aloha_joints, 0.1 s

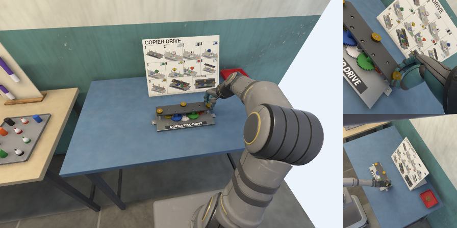R joints 41 14 20 103 24 35 -49, 515 -119 74, -1 0 -100, 99 17 -1, 20, tips 11 23 104, 20 55 105, 5 55 105. Torso joints 441. Base. Head -9 47. Camera 18 145 573, 68 -11 -73, -16 -99 0
[0.717, 0.242, 0.357, 1.796, 0.427, 0.614, -0.852, 0.24, 0.011, 0.023, 0.104, 0.020, 0.055, 0.105, 0.005, 0.055, 0.105, 0.441, 0.000, 0.000, 0.000, -0.161, 0.814]

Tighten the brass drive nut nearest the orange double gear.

[0.358, 0.158, 0.088, 1.884, -0.056, 0.459, 0.065, 0.06, 0.014, 0.041, 0.099, 0.018, 0.045, 0.102, 0.004, 0.048, 0.102, 0.440, 0.000, 0.000, 0.000, -0.161, 0.814]
